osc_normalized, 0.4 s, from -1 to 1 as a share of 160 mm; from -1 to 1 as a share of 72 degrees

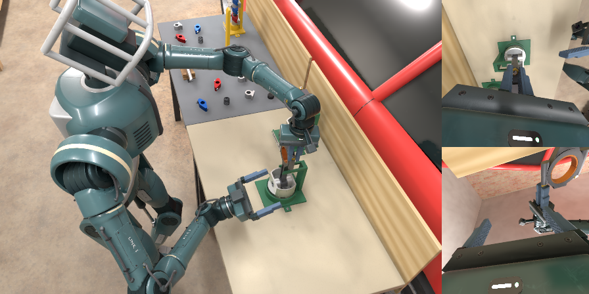R 487 -70 236, 88 30 37, -33 94 2, 110. L 556 43 256, -1 -2 -100, -100 -4 1, 12. Base. Camera 392 -715 1170, -5 65 -76, 100 9 0

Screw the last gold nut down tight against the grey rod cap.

[0.000, 0.000, 0.000, 0.000, 0.000, 0.000, -1.00, 0.013, -0.002, 0.001, 0.009, 0.007, 0.330, 0.50, 0.000, 0.000, 0.000]
